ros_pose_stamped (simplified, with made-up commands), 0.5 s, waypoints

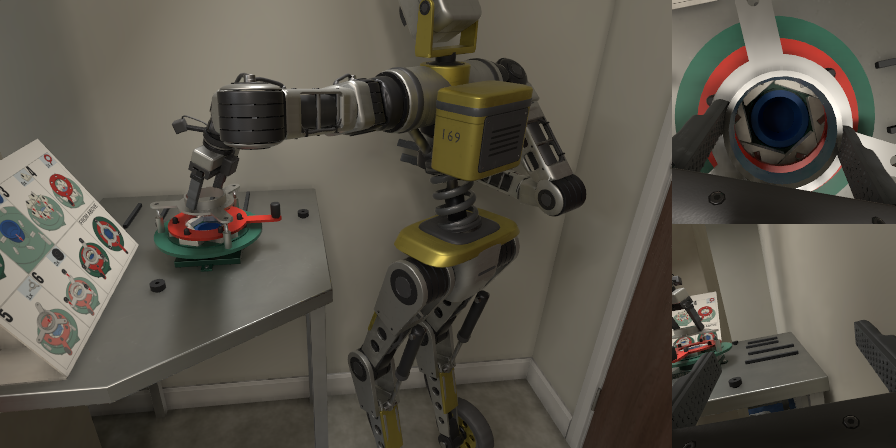R 256 -110 138, 60 76 25, 78 -63 5, 110. L 279 458 139, 32 23 -92, 57 -82 0, 87. Base. Camera -626 771 514, 72 -53 -44, -59 -80 -1
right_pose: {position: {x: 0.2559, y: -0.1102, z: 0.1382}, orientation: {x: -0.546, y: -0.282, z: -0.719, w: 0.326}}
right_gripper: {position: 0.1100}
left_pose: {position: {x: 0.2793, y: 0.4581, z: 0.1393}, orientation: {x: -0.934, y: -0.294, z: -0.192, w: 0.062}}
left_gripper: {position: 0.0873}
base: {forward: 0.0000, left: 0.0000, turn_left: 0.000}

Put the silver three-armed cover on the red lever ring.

right_pose: {position: {x: 0.2558, y: -0.1103, z: 0.1382}, orientation: {x: -0.546, y: -0.282, z: -0.719, w: 0.326}}
left_pose: {position: {x: 0.2809, y: 0.4580, z: 0.1322}, orientation: {x: -0.934, y: -0.294, z: -0.192, w: 0.062}}
left_gripper: {position: 0.0772}
